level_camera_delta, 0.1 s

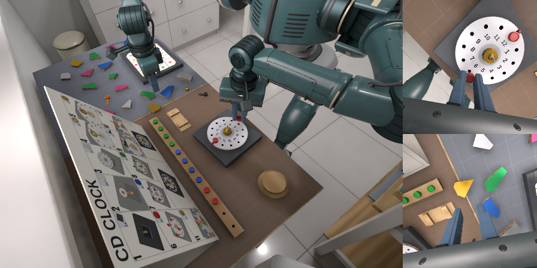R -182 477 546, 0 100 1, -42 -1 91, 25. L 79 504 423, 0 100 -1, -97 0 26, 14. Base. Camera 1332, -5 81 58, 100 6 0

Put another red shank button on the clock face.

R500500500 L500510499500500500487 B500500500
